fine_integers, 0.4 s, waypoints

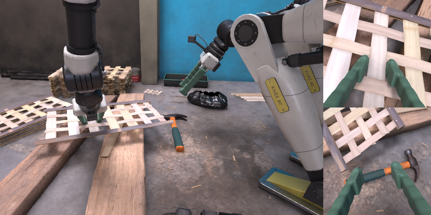R 477 116 207, 43 40 -81, 71 -70 3, 50. L 630 433 110, 64 -25 -73, -34 -94 2, 31. Camera -146 745 535, 70 -58 -42, -64 -77 0
47670,11617,20728,-25834,-10955,-8464,5018,62989,43314,10963,27493,-4717,10820,3071

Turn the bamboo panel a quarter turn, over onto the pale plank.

47678,11629,20733,-25815,-11038,-8452,5018,62207,43720,10216,26165,-7491,10324,2170
